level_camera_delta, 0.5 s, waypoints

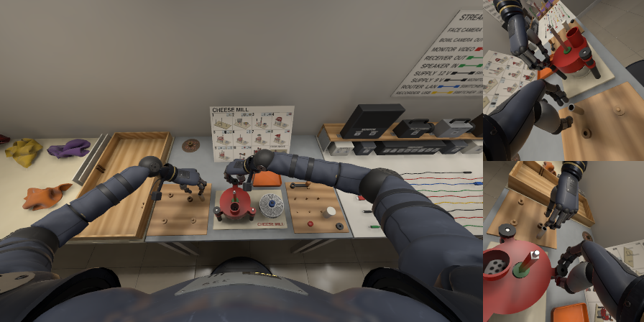R -27 635 347, -1 100 0, -91 0 40, 22, tips 14 29 124, 23 65 125, 6 66 125, -10 41 59, -21 40 53. L -202 664 318, 0 100 0, -98 0 -18, 29, tips 15 -24 124, 24 -69 125, 7 -69 125, -10 -40 66, -21 -39 60. Base. Head 0 54. Camera 1626, 0 81 58, 100 0 0

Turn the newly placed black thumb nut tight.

R500500500500614500486t502507498i500496499m500494498r500501497l500502498 L500500500500500500501t500500500i500500500m500500500r500500501l501500500 B500500500
